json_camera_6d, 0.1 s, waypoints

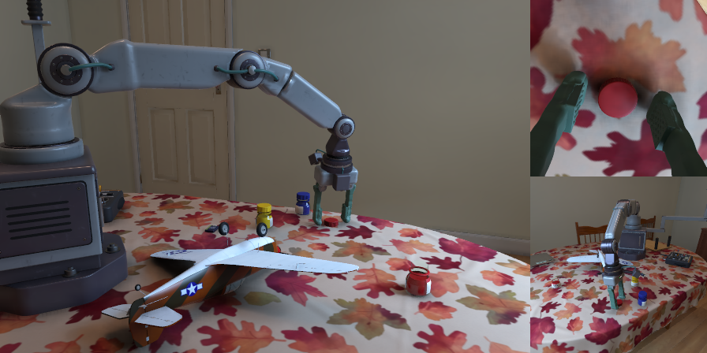R 154 92 991, -2 92 40, 98 -6 20, 52. Camera 1115, 0 -97 -25
{"arm": {"position": [0.154, 0.092, 0.991], "rotation": [-0.213, -0.394, 0.894, 0.977, -0.064, 0.204], "gripper": 0.052}}

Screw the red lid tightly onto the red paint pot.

{"arm": {"position": [0.154, 0.093, 0.990], "rotation": [-0.212, -0.396, 0.894, 0.977, -0.058, 0.205], "gripper": 0.052}}
